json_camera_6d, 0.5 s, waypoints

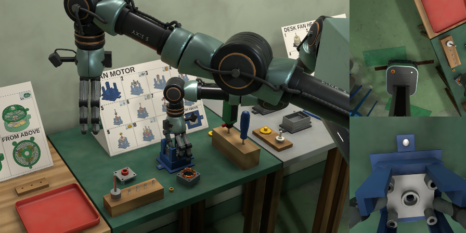R 4 124 1654, 1 90 44, 52 37 -77, 62, tips 0 -31 133, 12 60 142, -12 37 137. L -175 -17 1024, -4 86 51, -4 -51 86, 126, tips 0 75 145, 12 -74 147, -12 -74 147. Base. Camera 964, 1 -87 -49
{"right": {"position": [0.004, 0.124, 1.654], "rotation": [0.857, -0.237, 0.458, 0.516, 0.370, -0.773], "gripper": 0.062, "thumb": [0.000, -0.031, 0.133], "index": [0.012, 0.060, 0.142], "middle": [-0.012, 0.037, 0.137]}, "left": {"position": [-0.175, -0.017, 1.024], "rotation": [-0.998, -0.013, -0.059, -0.045, -0.510, 0.859], "gripper": 0.126, "thumb": [0.000, 0.075, 0.145], "index": [0.012, -0.074, 0.147], "middle": [-0.012, -0.074, 0.147]}, "base": [0.000, 0.000, 0.000]}

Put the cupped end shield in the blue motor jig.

{"right": {"position": [0.004, 0.124, 1.653], "rotation": [0.856, -0.240, 0.457, 0.516, 0.368, -0.773], "gripper": 0.092, "thumb": [0.000, -0.059, 0.146], "index": [0.012, 0.051, 0.146], "middle": [-0.012, 0.052, 0.148]}, "left": {"position": [-0.172, -0.015, 1.021], "rotation": [-0.998, -0.014, -0.060, -0.045, -0.512, 0.858], "gripper": 0.126, "thumb": [0.000, 0.075, 0.145], "index": [0.012, -0.074, 0.147], "middle": [-0.012, -0.074, 0.147]}, "base": [0.000, 0.000, 0.000]}
